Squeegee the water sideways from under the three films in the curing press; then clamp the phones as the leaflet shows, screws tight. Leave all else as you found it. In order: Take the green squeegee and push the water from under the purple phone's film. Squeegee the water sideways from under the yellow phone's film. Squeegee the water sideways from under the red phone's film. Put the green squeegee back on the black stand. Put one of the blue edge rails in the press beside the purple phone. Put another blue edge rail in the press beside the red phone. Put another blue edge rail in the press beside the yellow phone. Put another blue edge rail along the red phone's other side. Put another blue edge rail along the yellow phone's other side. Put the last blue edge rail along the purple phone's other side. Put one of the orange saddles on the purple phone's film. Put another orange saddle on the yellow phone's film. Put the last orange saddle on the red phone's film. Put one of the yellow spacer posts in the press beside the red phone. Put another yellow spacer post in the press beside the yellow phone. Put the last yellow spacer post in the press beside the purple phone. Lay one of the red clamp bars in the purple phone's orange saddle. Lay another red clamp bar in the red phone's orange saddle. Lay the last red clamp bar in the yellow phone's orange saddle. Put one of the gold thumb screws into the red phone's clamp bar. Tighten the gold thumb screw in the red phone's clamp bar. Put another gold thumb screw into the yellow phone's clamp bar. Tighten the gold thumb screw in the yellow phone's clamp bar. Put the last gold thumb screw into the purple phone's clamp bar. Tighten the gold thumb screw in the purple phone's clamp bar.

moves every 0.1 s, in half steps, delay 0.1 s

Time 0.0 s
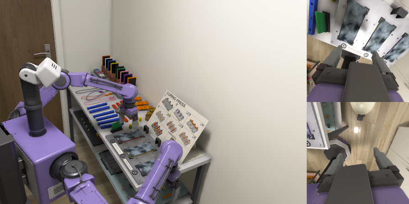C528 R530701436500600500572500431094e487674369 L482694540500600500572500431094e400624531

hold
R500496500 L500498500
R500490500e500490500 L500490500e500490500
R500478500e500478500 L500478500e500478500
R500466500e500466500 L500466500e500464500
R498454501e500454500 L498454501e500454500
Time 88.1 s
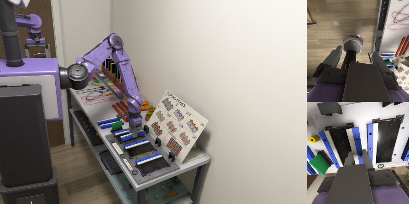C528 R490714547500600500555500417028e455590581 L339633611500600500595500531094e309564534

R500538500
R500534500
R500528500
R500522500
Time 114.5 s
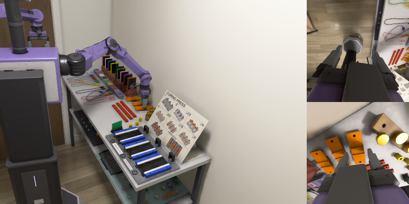C528 R502719646500600500529500404058e443608624 L327633649500600500595500531094e297564572

R500548500
R500534500
hold
R500506500
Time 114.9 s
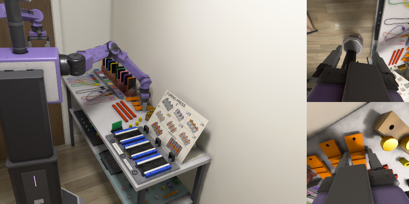C528 R502725646500600500529500404058e445613623 L327633649500600500595500531094e297564572

hold
hold
hold
R500500500500500500460
R500500500500500500460
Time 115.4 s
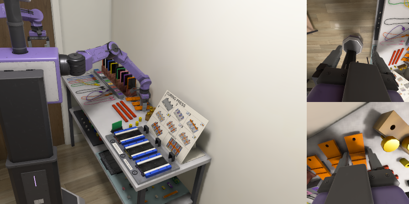C528 R502725646500600500529500404058e445613623 L327633649500600500595500531094e297564572

R499498498500500500460
R499498498500500500490
R500498500500500500490
R500500500500500500490
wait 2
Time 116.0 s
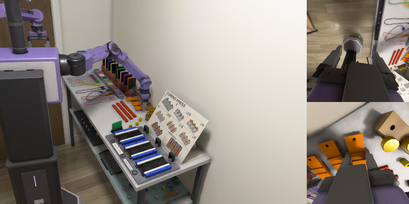C528 R502725646500600500529500404043e445613623 L327633649500600500595500531094e297564572

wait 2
R500476500
R500450500
R498420496
R497402486e476422501
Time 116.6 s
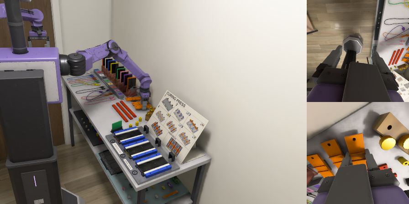C528 R502719646500600500529500404043e444608623 L328633649500600500595500531094e297564572

R495406453500508500500e476416496
R495422420500518500500e480418490
R491450382498530501500e492428484
R491474358498536501500e505440478
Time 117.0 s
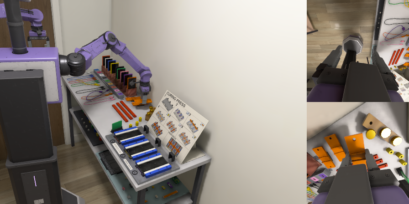C528 R501706637501600500521500402043e441595622 L327633649500600500595500531094e297564572

R490490342498540501500e517450472
R489496336500540500500e526458467
R488498333500540500500e535466463
R488500333498540501500e542472462
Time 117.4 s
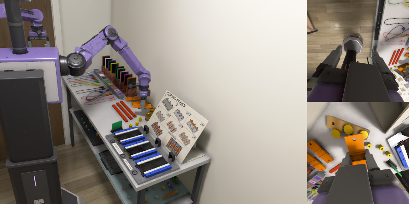C528 R500705612500600501500501400043e444587617 L327633649500600500595500531094e297564572

R490500334498540501500e547482459
R493500334498540501500e552490457
R497500334498540501500e556500455
R502500335500540500500e561510452
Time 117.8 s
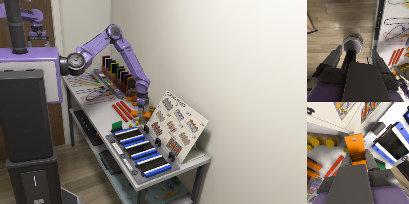C528 R499705586500600500478500402043e452585610 L327633649500600500595500531094e297564572

R509500336500542500500
R515500335500542500500
R522500336498540501500
R530500337498540501500
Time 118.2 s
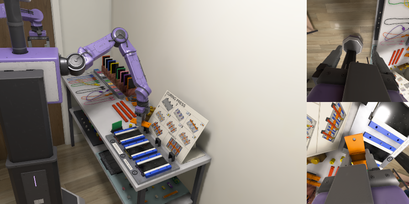C528 R501705560500600501457500410043e462589602 L327633649500600500595500531094e297564572

R535500338497540499500
R539500339499540498500
R546498342499540498500
R552498341499538498500
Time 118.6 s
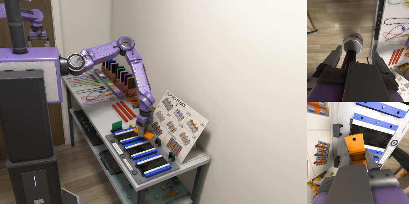C528 R507705535500600500438500421043e473599592 L327633649500600500595500531094e297564572

R555498344499538498500
R556502346499540498500
R554510354500540500500
R548520365500538500500
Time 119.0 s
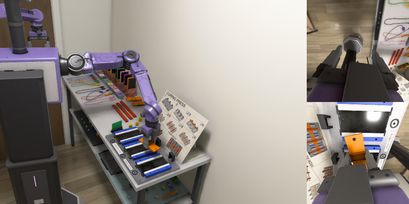C528 R515706511500600500423500437043e480615578 L327633649500600500595500531094e297564572

R537532398499526498500
R524538430499516498500
R512530465
R506518484
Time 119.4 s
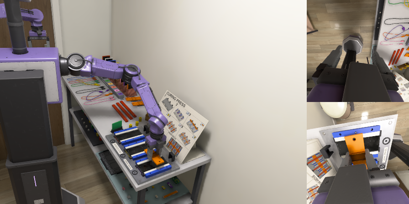C528 R520711497499600500416500446043e481627566 L327633649500600500595500531094e297564572

R503506496
hold
hold
R500516500499504498500
R498532501499506498500
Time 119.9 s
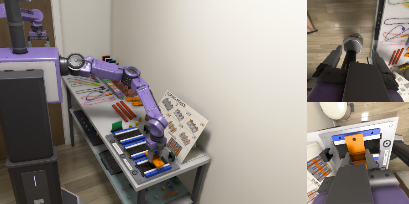C528 R520712496500600500416500446043e481628565 L327633649500600500595500531094e297564572

R498540501
R498536501500504500500
R500528500
R498524501
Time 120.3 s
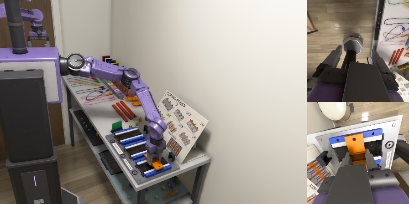C528 R520717496500600500414500449043e481630563 L327633649500600500595500531094e297564572

hold
hold
R500502500
hold
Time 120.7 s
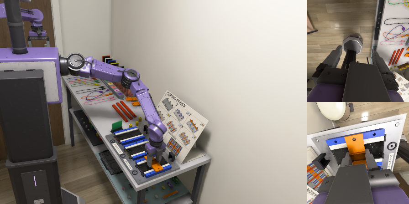C528 R520720496500600500414500449043e481631563 L327633649500600500595500531094e297564572

hold
R500502500500500500510
hold
hold
hold
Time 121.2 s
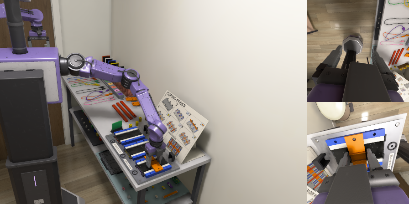C528 R520720497500600500414500449053e481631563 L327633649500600500595500531094e297564572

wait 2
R500484500
R500466500
R502444499
R500432500
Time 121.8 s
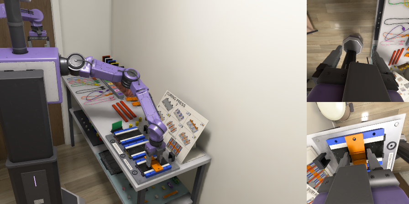C528 R520717497500600500414500449053e481629564 L327633649500600500595500531094e297564572

R499434498
R497444499
R500464500
R500480500500500500500
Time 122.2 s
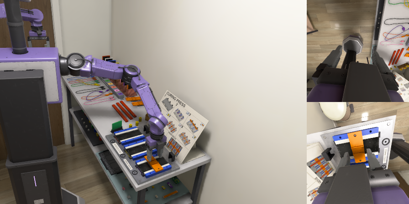C528 R520707496500600500414500449053e482625566 L327633649500600500595500531094e297564572

hold
R500498500
hold
hold
B504500500
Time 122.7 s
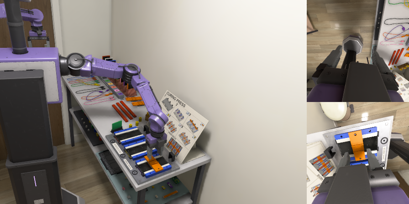C528 R520706496500600500414500449053e482625567 L327633649500600500595500531094e297564572

B517500500
B533500500
B543500499
B543500499
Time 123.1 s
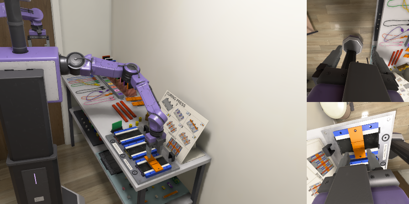C528 R518707504500600500414500449053e478625577 L325632656500600501595500531094e294564583

R498496505 B534500499
B517500500
hold
hold
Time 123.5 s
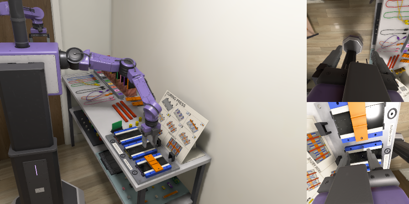C528 R513705517501600499414500449053e475625586 L320634671500600499595500531094e291564592

hold
hold
hold
hold
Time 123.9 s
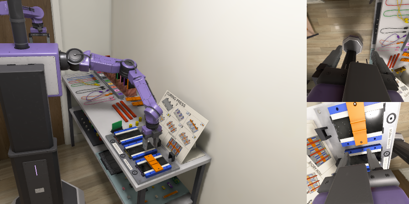C528 R514706515500600500414500449053e475625586 L321633668500600500595500531094e291564591

hold
hold
hold
hold
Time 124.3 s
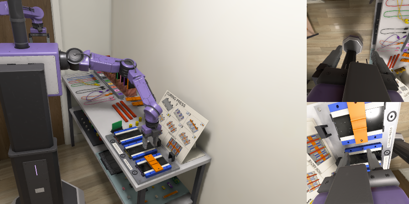C528 R514706515500600500414500449053e475625586 L321633668500600500595500531094e291564591

hold
R496498524500494500505
R493500550500486500500
R488500590500474500500
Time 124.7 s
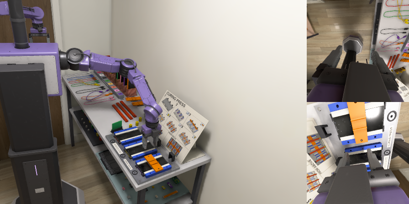C528 R514706517500600500415500448058e475623588 L321633668500600500595500531094e291564591

R484500623500466500500
R480500650500460500500
R477498663501456502500
R477498667501454502500
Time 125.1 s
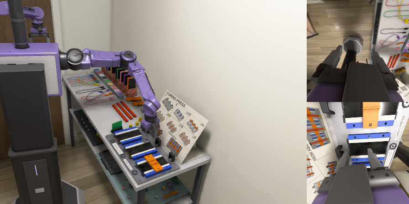C528 R512706532501600500423501436058e474615598 L321633668500600500595500531094e291564591

R477498667501452502500
R477500667501452502500
R478500669501452502500
R476500670500454500500
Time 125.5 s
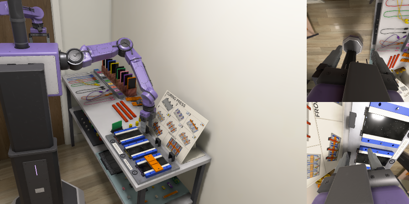C528 R508706562501600500444500417058e464599615 L321633668500600500595500531094e291564591

R476498670500454500500
R478498669500454500500
R478498669501454502500
R478498669501454502500
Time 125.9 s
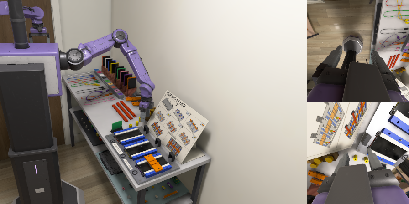C528 R505706589501600500467500406058e455591624 L321633668500600500595500531094e291564591

R478500669500454500500
R478500669500452500500
R478500669500454500500
R476498670501452502500
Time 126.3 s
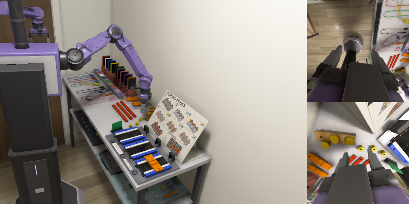C528 R502706615501600500492500400058e446589631 L321633668500600500595500531094e291564591

R476498670501454502500e449516542
R478500669500452500500e454528542
R478508664500452500500e459538540
R480524650500456500500e474550533
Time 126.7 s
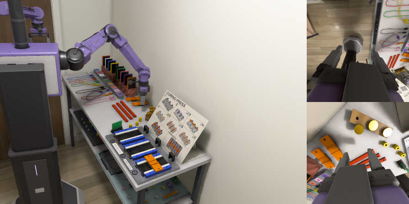C528 R499706642500600499518499402058e438592638 L321633668500600500595500531094e291564591

R480542628502464499500e490558525
R487554587e502560517
R493558550503488501500e509556509
R499544521e509542505
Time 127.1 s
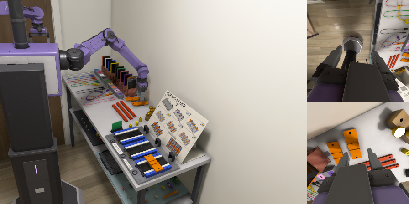C528 R496712661500600499536499407058e437601641 L321633668500600500595500531094e291564591

Re505524502
hold
hold
hold
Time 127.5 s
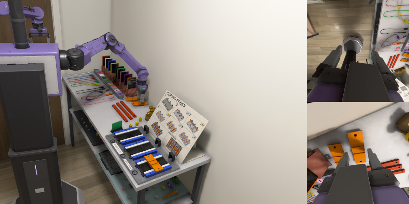C528 R496717663500600500537500407058e438605642 L321633668500600500595500531094e291564591

hold
R501518497
R503534496
R503548496
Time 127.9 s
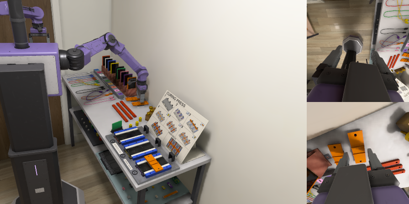C528 R496718663500600500537500407058e438606641 L321633668500600500595500531094e291564591

R504548498
R502534499
hold
hold
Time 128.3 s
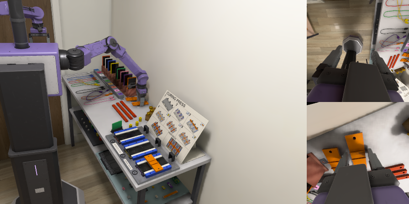C528 R496725662500600500537500407058e440611641 L321633668500600500595500531094e291564591

hold
hold
hold
R500500500500500500460
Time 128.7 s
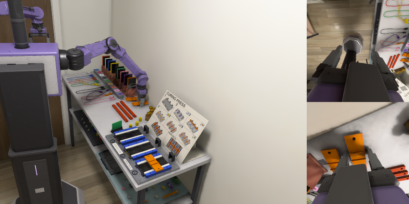C528 R496725662500600500537500407058e440611641 L321633668500600500595500531094e291564591

R500500500500500500460
R500500500500500500460
R500500500500500500490
R500500500500500500490
R500500500500500500490
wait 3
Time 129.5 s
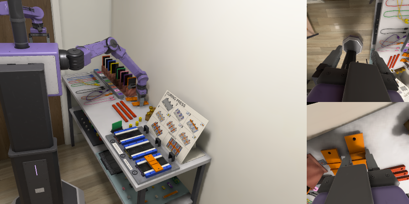C528 R496725662500600500537500407043e440611641 L321633668500600500595500531094e291564591

hold
R500476500
R499452498
R498420496
R500404487500504500500
R500408462500520500500
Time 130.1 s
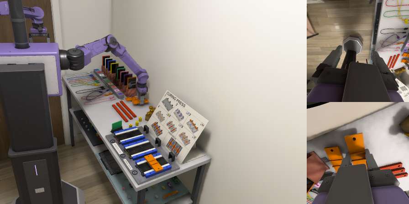C528 R496718662500600500537500407043e439603641 L321633668500600500595500531094e291564591

R503424434500542500500
R505450400498566501500
R507472377498586501500e501458484
R507488359498598501500e511470481
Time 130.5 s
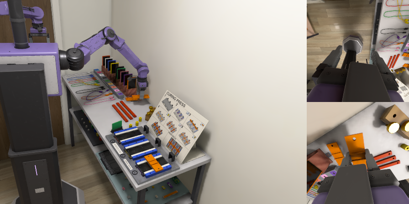C528 R497706652500600500515500401043e437592639 L321633668500600500595500531094e291564591

R506496348500604500500e519478480
R505498342500604500500
R506500339498600501500
R507500336498578501500
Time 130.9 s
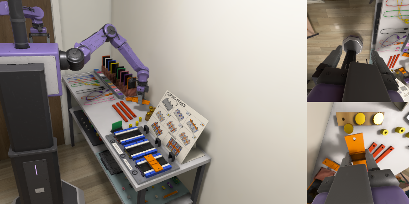C528 R498705628500600501460501408043e441589635 L321633668500600500595500531094e291564591

R507500336498552501500
R507500336500532500500e553502459
R506500335499522498500
R506498335499520498500
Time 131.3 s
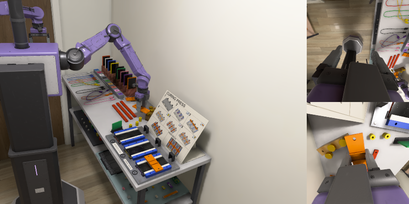C528 R499705603500600500434500425043e450589628 L321633668500600500595500531094e291564591

R506498335498518501500
R506498335498518501500
R506500335498518501500
R506500335500518500500
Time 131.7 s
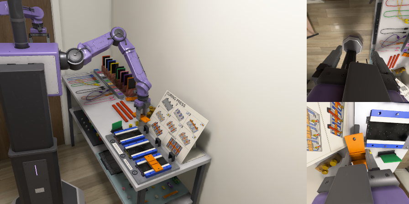C528 R500705577499600500427500432043e459593619 L321633668500600500595500531094e291564591

R506500335499518498500
R506500335499518498500
R507500336499518498500
R506508344500516500500
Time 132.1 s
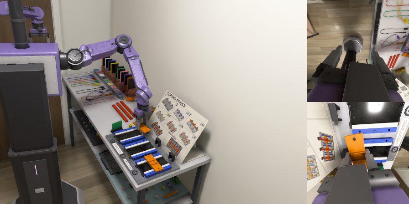C528 R501705551500600500420500439043e469603609 L321633668500600500595500531094e291564591

R504518358500516500500
R503530392
R502538426
R501530462
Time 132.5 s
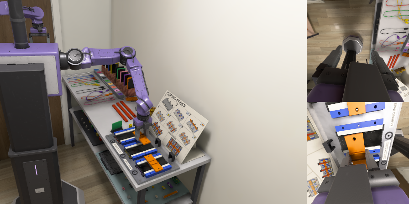C528 R502708530499600501416500446043e474616597 L321633668500600500595500531094e291564591

R501518484497502499500
R500506496
hold
hold
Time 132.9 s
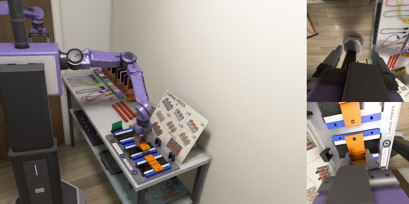C528 R502712526500600500415500447043e474618595 L321633668500600500595500531094e291564591

hold
R498516501502502499500
R498532501502504499500
R496540502502506499500
R498534501
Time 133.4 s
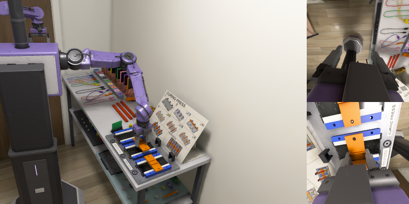C528 R502714526500600500415500448043e474619594 L321633668500600500595500531094e291564591

R498528501
R500522500
R500516500
R500508500
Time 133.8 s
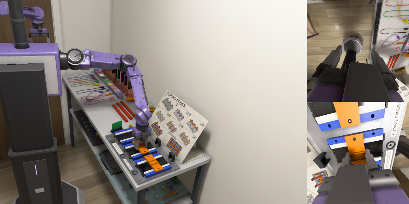C528 R502719527500600500414500449043e475621593 L321633668500600500595500531094e291564591

hold
hold
R500502500500500500510
hold
hold
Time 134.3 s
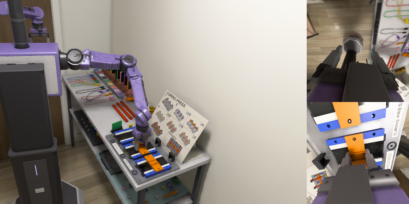C528 R502720527500600500414500449053e475621593 L321633668500600500595500531094e291564591

hold
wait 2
R500474500
R499450503500498500500
R497428521500496500500
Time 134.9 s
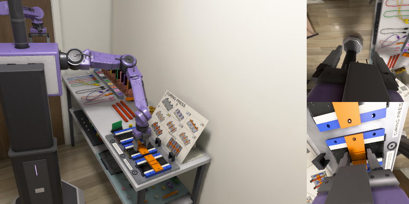C528 R502719527500600500414500449053e475621593 L321633668500600500595500531094e291564591

R492424548500492500505
R487438588500480500500
R483460621500466500500
R480480650500458500500
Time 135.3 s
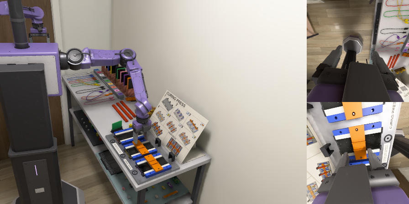C528 R501708532500600500416500446058e473613600 L321633668500600500595500531094e291564591

R477492663500456500500
R477496667501456502500
R475498668501456502500
R477500667501456502500
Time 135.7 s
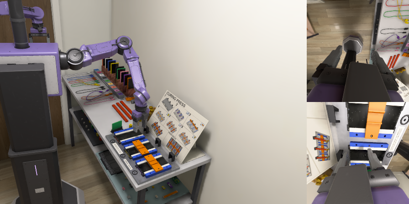C528 R498706560501600500433500426058e463596616 L321633668500600500595500531094e291564591

R475500668501456502500
R477500667500456500500
R477498667500456500500
R477498667500458500500
